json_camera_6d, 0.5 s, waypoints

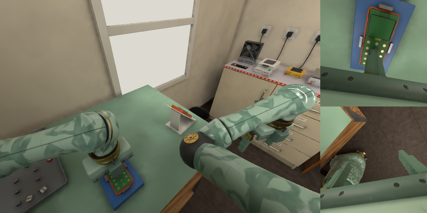R 354 143 479, 0 77 63, 97 -15 18, 110. L -132 209 401, 0 77 64, 75 -42 50, 0. Base. Camera 462, 0 -77 -63
{"right": {"position": [0.354, 0.143, 0.479], "rotation": [-0.231, -0.616, 0.753, 0.973, -0.147, 0.179], "gripper": 0.110}, "left": {"position": [-0.132, 0.209, 0.401], "rotation": [-0.657, -0.479, 0.582, 0.754, -0.421, 0.505], "gripper": 0.000}, "base": [0.000, 0.000, 0.000]}

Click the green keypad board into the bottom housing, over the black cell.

{"right": {"position": [0.354, 0.142, 0.480], "rotation": [-0.231, -0.615, 0.754, 0.973, -0.147, 0.179], "gripper": 0.110}, "left": {"position": [-0.132, 0.218, 0.408], "rotation": [-0.657, -0.477, 0.583, 0.753, -0.419, 0.507], "gripper": 0.001}, "base": [0.000, 0.000, 0.000]}
